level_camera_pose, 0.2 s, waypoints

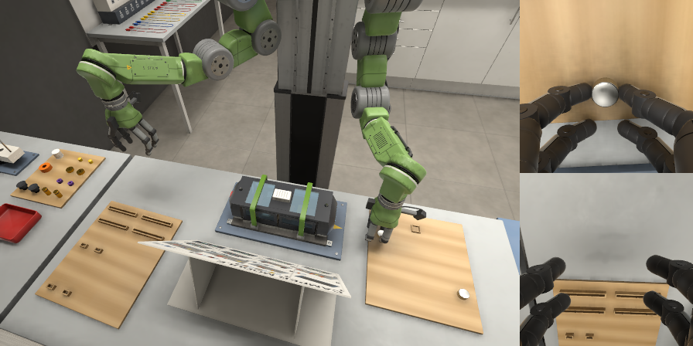R -411 575 649, 0 100 0, 97 0 -26, 69, tips 19 -43 147, 18 43 146, -18 43 147, -18 -43 147. L 290 752 426, 0 100 0, -36 0 -93, 21, tips 18 17 147, 18 -20 147, -18 -16 147, -18 19 146. Base. Camera 776, -5 74 67, 100 6 0
R397644412500600500597500474069t500500500i500500500m500500500r500500500 L572688357500600500464500407021t500500500i500500500m500500500r500500500 B500500500

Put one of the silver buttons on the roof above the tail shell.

R397644412499600499597501474070 L572688357500600500465500406023t500501500i500499500m500505500r500496501
